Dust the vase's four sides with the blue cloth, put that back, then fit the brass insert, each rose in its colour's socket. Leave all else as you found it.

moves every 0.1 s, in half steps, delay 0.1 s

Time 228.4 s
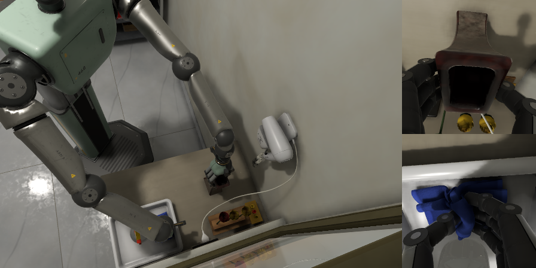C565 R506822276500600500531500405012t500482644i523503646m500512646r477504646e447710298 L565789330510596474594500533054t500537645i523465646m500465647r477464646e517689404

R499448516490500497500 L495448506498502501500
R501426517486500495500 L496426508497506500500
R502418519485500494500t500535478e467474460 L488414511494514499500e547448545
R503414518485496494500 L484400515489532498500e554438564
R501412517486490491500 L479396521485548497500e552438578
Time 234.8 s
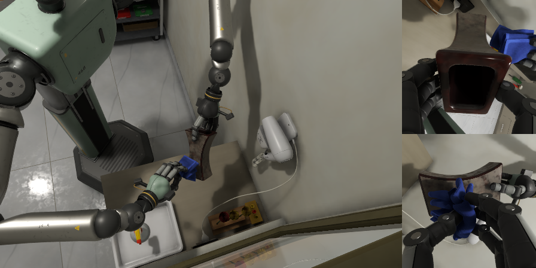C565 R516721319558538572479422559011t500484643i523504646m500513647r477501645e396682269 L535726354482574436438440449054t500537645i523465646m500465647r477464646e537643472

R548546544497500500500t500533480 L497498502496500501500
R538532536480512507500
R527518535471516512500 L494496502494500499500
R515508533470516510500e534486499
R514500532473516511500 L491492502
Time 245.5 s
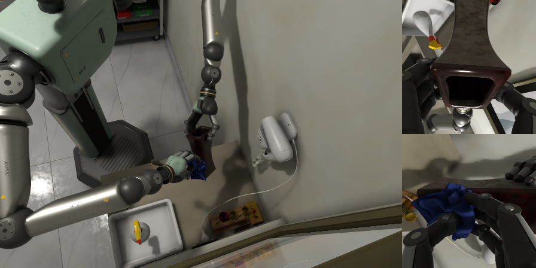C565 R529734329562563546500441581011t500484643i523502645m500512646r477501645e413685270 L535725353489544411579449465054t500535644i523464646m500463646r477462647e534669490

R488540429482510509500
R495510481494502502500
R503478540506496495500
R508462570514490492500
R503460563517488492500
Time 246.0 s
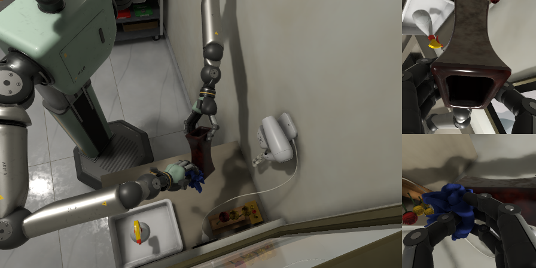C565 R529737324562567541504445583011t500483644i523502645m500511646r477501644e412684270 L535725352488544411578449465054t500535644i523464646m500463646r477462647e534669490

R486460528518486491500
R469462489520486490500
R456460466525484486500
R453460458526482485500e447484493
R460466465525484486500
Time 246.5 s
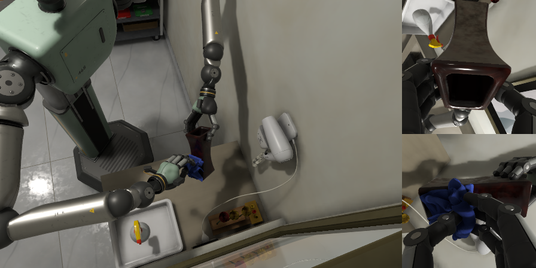C565 R522726326561551561489430570011t500484643i523502646m500512646r477501645e405684269 L535725353488543411578449465054t500535644i523464647m500463646r477462647e534669490

R472474476522486489500
R486486491514490492500
hold
R498498504
hold
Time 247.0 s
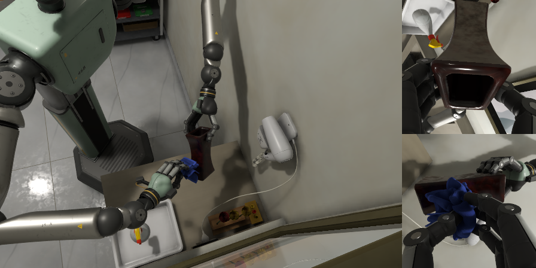C565 R518722321558538572478422559011t500484643i523503646m500513647r477502645e397682269 L535725353488543411578449465054t500535644i523464647m500463646r477462647e534669490

hold
hold
L497496502
R497500502
L497496502
hold
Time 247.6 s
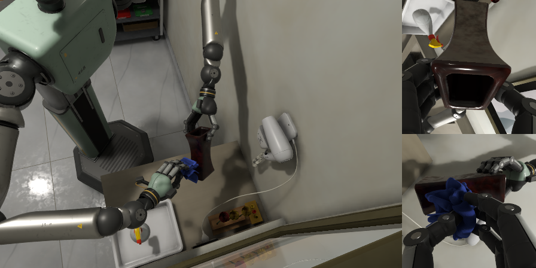C565 R517722321558538572478422559011t500484643i523503646m500513647r477502645e397682269 L535725353488543411578449465054t500535644i523464647m500463646r477462647e534669490

hold
hold
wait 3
L499500506484492525500
L500504507473482553500
L499504508477464568500
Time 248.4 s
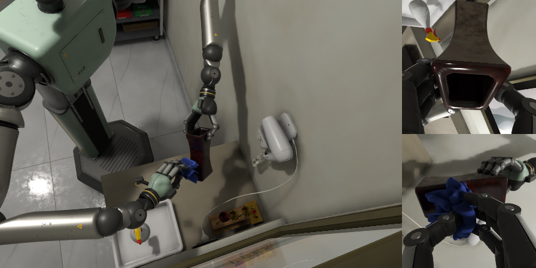C565 R517722321558538572478422559011t500484643i523503646m500513647r477502645e397682269 L535725353487536408586457471054t500535644i523464647m500463646r477462647e534671491

R498496504 L496496505487446573500
L494496502494438575500e487534510
L493496500495436576500
L493496500494436578500
R501504504 L494496502494440575500
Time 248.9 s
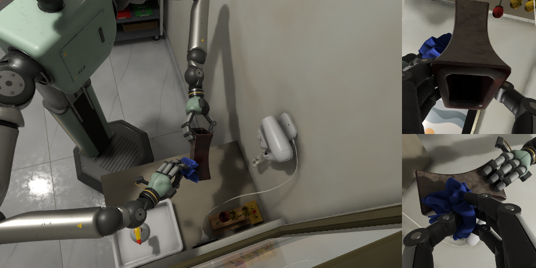C565 R517722321558538572478422559011t500484643i523503646m500513647r477502645e397682269 L535725353517527405594523524054t500535644i523464647m500463646r477462647e529683495

R518520514506496498500 L496496501496448564500
R535538526509494496500 L498496501495460546500
R540540532497500500500 L498496501495478526500e508498481
R535530533482510506500 L500496503499494508500
R525518536473516511500 L496494505
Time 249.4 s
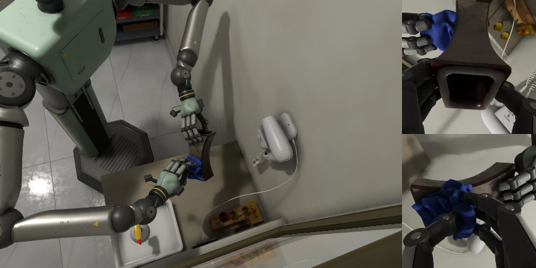C565 R525730326558538572478422559011t500485643i523503646m500513647r477502645e405687270 L535726353536537414561560552054t500536644i523464647m500463647r477463647e530687491

R517508535471518512500
R514498532473516513500
R514492532477514510500
R499490541486508505500
R479492551498500501500 Li500521495m500521495
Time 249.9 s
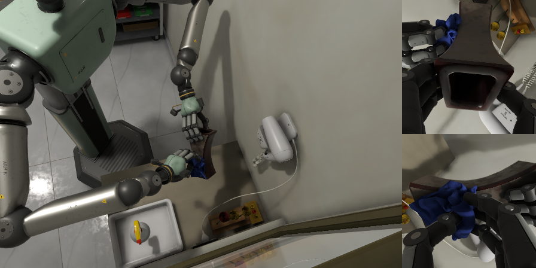C565 R529730333562559552496436577010t500484643i523502645m500512646r477501645e412685270 L536726354538539416561558554054t500538644i523467647m500466647r477465647e531686491

R471490557
R474488552503496498500
R502482526
R534476499e538490504
R552470486
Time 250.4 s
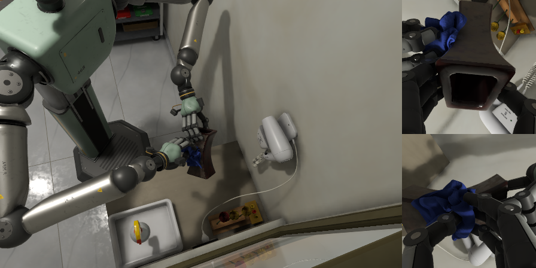C565 R526726342562558553495436576010t500484643i523502645m500512646r477501645e412686270 L536726354538539416561558554055t500539644i523468647m500467647r477466647e531685491

R547474489 L490492493i500523494m500523494r500521495
R511496504
R473518521
R450530530
R451530532 L488486494493504500500
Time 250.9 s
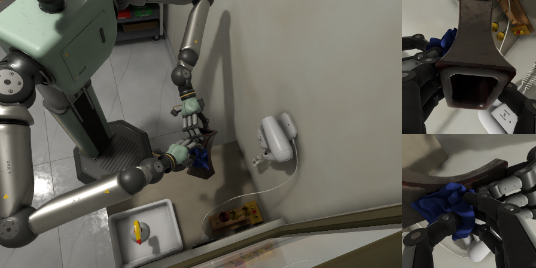C565 R529725340562558553495436576010t500484643i523502645m500512646r477501645e416684271 L536727354537539416561559554054t500540644i523468647m500467647r477466647e531686491

R491510512
R530490493
R551476484
R549476485
R521504481498500501500
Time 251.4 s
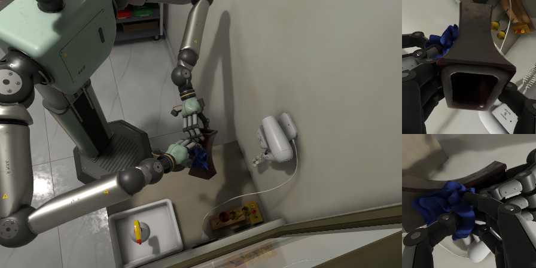C565 R531723339562558553495435576010t500484643i523502645m500512646r477501645e416684271 L537726354538538416561559554054t500540644i523469647m500468647r477467647e531686491

R489538476496500501500
R467562473496502501500
R460570470496502501500
R469566463494502502500e473506498
R483556458494502502500
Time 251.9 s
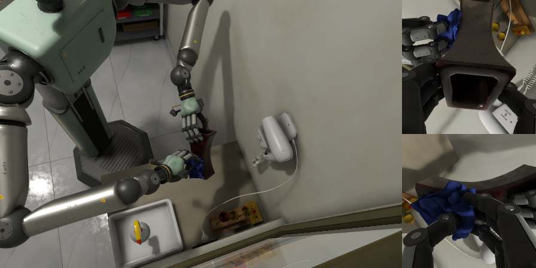C565 R527735331562560550497438578010t500484643i523502645m500512646r477501645e412686270 L535726354537539416561559554054t500540644i523469647m500467647r477466647e531686490

R487550457494502502500
R487548460495502504500
R506516468
R530486477
R544472479
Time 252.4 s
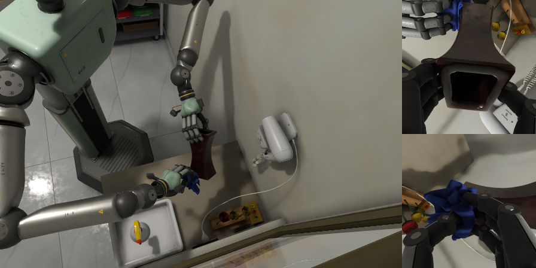C565 R527743320562563546500441580010t500484643i523502645m500512646r477501645e408686270 L536726353538538416561558554054t500539644i523468647m500467647r477466647e531686490

R542474483
R510486510
R474502538
R453520534
R456526521
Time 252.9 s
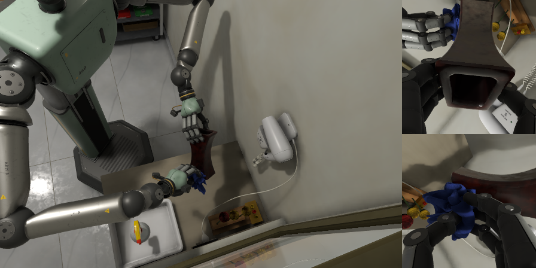C565 R530740321562563546500441581010t500484643i523502645m500512646r477501645e412686270 L536726354537539416561559554054t500539644i523468647m500467647r477466647e531686490

R489498521502498499500
R524460532504496499500
R532442546506494498500
R518446547506494495500
R486458521508494494500e491486494
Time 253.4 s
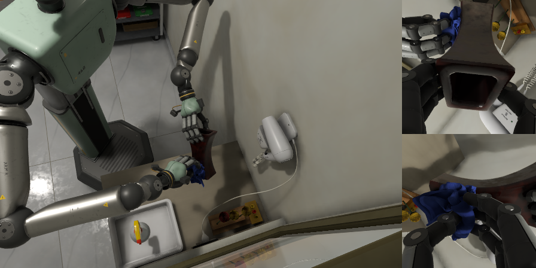C565 R530734328562561549498438579010t500484643i523502645m500512646r477501645e412686270 L536726354538538416561558554054t500539644i523468647m500467647r477466647e531686490

R457464490512492493500
R445464467520486490500
R448462459525482486500
R460466465526482485500
R472476476523484487500
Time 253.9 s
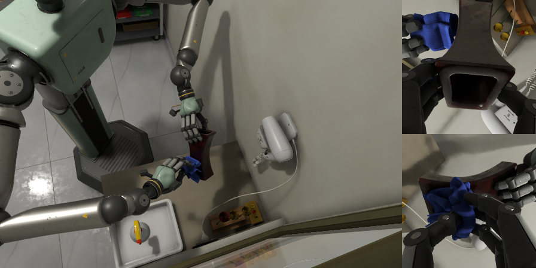C565 R520724323560547565485427567011t500484643i523502646m500512646r477502645e401682268 L535725353536537414561560552054t500539644i523468647m500467647r477466647e531686490

R487488490514490495500
R496492498
hold
hold
hold
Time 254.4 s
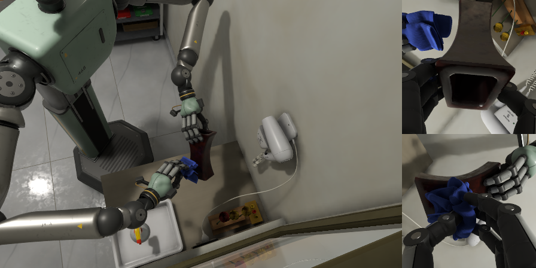C565 R517722321558539572479422559010t500484643i523503646m500513647r477502645e397682268 L535726353536537414561560551054t500539644i523468647m500467647r477466647e531686491

hold
hold
hold
R498498504
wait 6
L497494502501490522500
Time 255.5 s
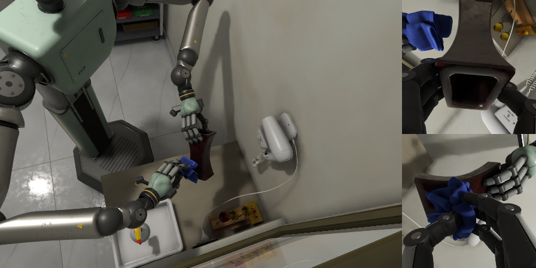C565 R517722321558539572479422559010t500484643i523503646m500513647r477502645e397682268 L535726353536537414561560551054t500539644i523468647m500467647r477466647e531686491

L496492501504478545500
L497490500501468554500e516484465
L498494501498460554500
L498494501496456554500
L500492503494454555500
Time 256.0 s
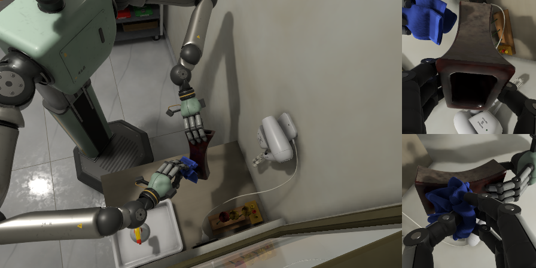C565 R517722321558539572479422559010t500484643i523503646m500513647r477502645e397682268 L535725353537552423524575562054t500539644i523468647m500467647r477466647e534683484

L500492503495454556500
L498494501498452560500e517470429
L500494500497446565500
R504504505502498496500 L501496502497444568500
R521524517506496495500 L500496503496450561500
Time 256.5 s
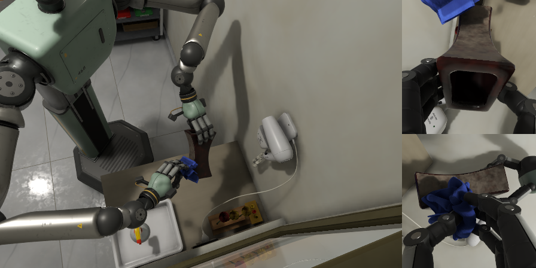C565 R517722321558539572479422559010t500484643i523503646m500513647r477502645e398682269 L535725353533572439448568552054t500539644i523468647m500467647r477466647e539676465

R536540530508496497500 L499496506497462545500
R541538537494502502500 L499496506498480524500
R535530536479512509500
R524516535473516511500
R515504536471516512500 L495494504497500500500
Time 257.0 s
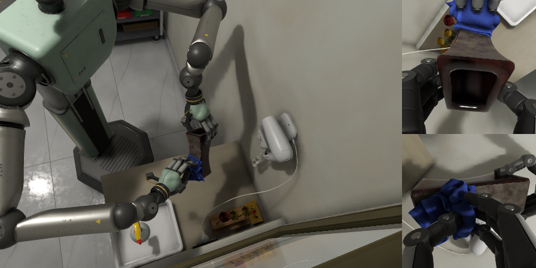C565 R526731327559542569481424562010t500484643i523503646m500513647r477502645e406687270 L535726353525580446421549537054t500539644i523468648m500467647r477466647e540675462

R511494537476514511500 Li500524492m500523493r500521495
R507482542486508505500
R500462550505496496500
R492446556518488491500e506498501
R484434558520486490500
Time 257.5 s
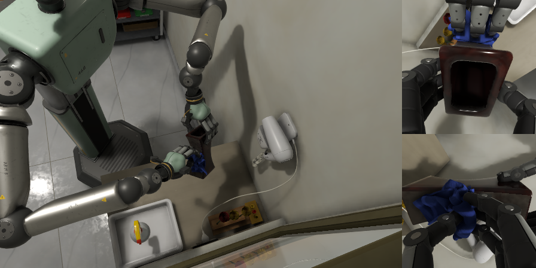C565 R529728337562554557491433573010t500484643i523502645m500512646r477501645e412686270 L536726354526581447421549537054t500539644i523468648m500467647r477466646e540675461

R484446548514488492500 L489492496
R498498514502496499500
R515546481490504503500
R520566460479512509500
R512566446474516512500
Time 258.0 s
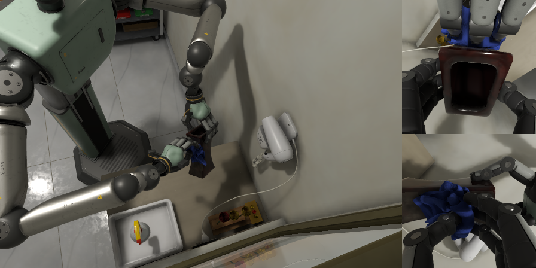C565 R527723340561550561488430570010t500484643i523502645m500512646r477501645e411685270 L536726354526581447421549537054t500539644i523468647m500467647r477466646e540675462

R501556436473516513500
R492550430474516512500
R487544424477514510500
R488532441485508507500
R497498502498500501500
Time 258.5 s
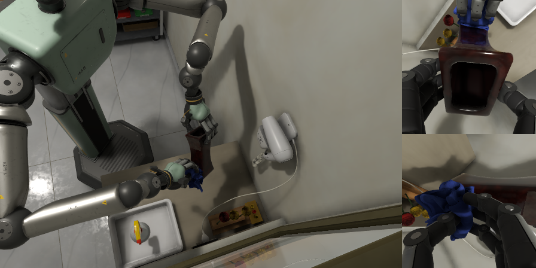C565 R528738321562568539506447584010t500484644i523502645m500511646r477501644e412684270 L535725353525580446421550537054t500539644i523468647m500467647r477466646e540674461

R507470558511492494500e520498503
R509454581520486490500
R505448579523484487500
R499442574527482487500
R489436568529480485500
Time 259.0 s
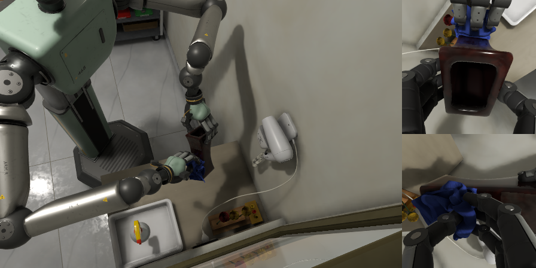C565 R529732332562560550498438578010t500484643i523502645m500512646r477501645e413684270 L535726353525580446421549537054t500539644i523468647m500467647r477466646e540675461

R483430561525484486500
R484444548516488491500
R501498514502496499500
R517548482488504504500
R520568460479512509500
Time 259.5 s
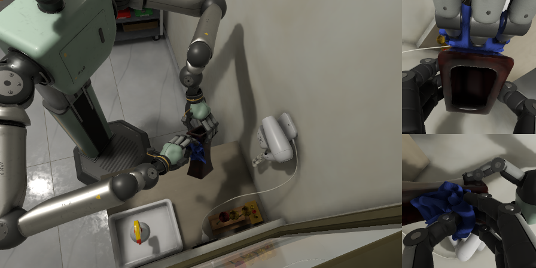C565 R526719342560547564486427567010t500484643i523502646m500512647r477502645e411685270 L536726354526581447421550537054t500539644i523468647m500467647r477466646e540675462

R512568443474516512500
R500558434471518515500
R491550429473516513500
R489546423477514510500
R489534440485508507500e498490497
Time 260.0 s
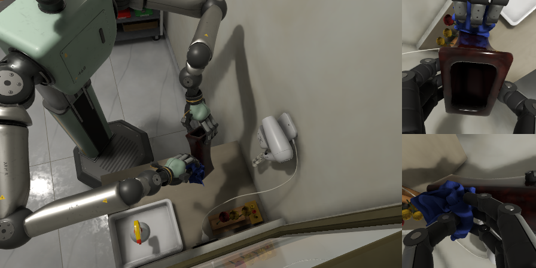C565 R528736326562566543503443582010t500484643i523502645m500512646r477501645e412684270 L535725353525580446421549537054t500539644i523468647m500467647r477466646e540674461

R496502495496500501500
R506472548506494495500
R508460570514490492500
R502460559518488491500
R483460521518488491500
